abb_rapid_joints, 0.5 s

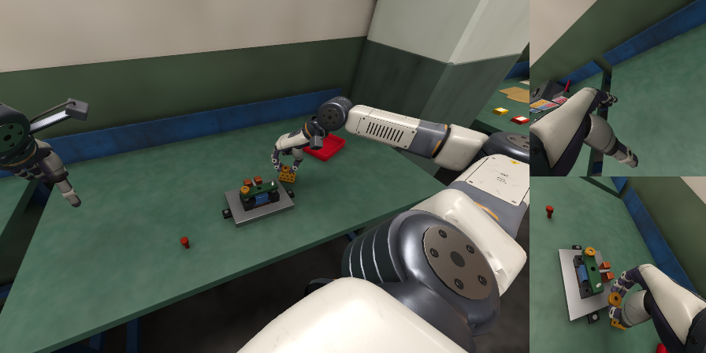R joints 108 105 -109 114 94 -54 -15, 414 -474 136, 0 0 -100, 93 36 0, 20, tips 15 30 124, 24 66 125, 6 65 125, -10 42 56, -22 42 51. L joints 83 13 -65 87 47 -97 62, 625 -2 253, 0 0 -100, -100 0 0, 96, tips 15 12 123, 21 -106 124, 4 -106 125, -13 -107 122, -28 -104 102. Torso joints 711. Base. Head -46 43. Camera 108 -59 578, 51 -53 -68, -72 -69 0
T_ROB_R: MoveAbsJ [107.7,105.4,-109.2,113.9,93.8,-53.9,-15.0], vmax, fine, tool0;
T_ROB_R: g_MoveTo 20.3;
T_ROB_R: Set_thumb [14.7,29.9,123.7];
T_ROB_R: Set_index [23.9,66.0,125.0];
T_ROB_R: Set_middle [5.8,64.6,124.9];
T_ROB_R: Set_ring [-10.0,42.0,56.2];
T_ROB_R: Set_little [-21.9,41.8,50.9];
T_ROB_L: MoveAbsJ [83.0,13.5,-65.4,87.3,46.6,-96.9,61.5], vmax, fine, tool0;
T_ROB_L: g_MoveTo 96.0;
T_ROB_L: Set_thumb [15.1,12.0,123.1];
T_ROB_L: Set_index [21.1,-105.7,124.2];
T_ROB_L: Set_middle [4.0,-106.2,125.3];
T_ROB_L: Set_ring [-12.5,-106.9,121.6];
T_ROB_L: Set_little [-28.1,-104.4,102.2];
Set_torso [710.7];
Set_base [0.0,0.0,0.0];
Set_head [-46.0,43.1];

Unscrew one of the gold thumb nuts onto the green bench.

T_ROB_R: MoveAbsJ [105.5,115.0,-112.1,108.8,85.0,-47.6,-5.8], vmax, fine, tool0;
T_ROB_R: g_MoveTo 5.2;
T_ROB_R: Set_thumb [15.5,43.1,119.9];
T_ROB_R: Set_index [22.3,59.8,123.0];
T_ROB_R: Set_middle [5.8,58.5,122.8];
T_ROB_R: Set_ring [-10.2,42.4,55.8];
T_ROB_R: Set_little [-21.2,41.0,51.4];
T_ROB_L: MoveAbsJ [83.1,13.4,-65.4,87.2,46.7,-97.0,61.5], vmax, fine, tool0;
Set_torso [709.7];
Set_base [0.0,-0.2,0.0];
Set_head [-46.0,43.0];
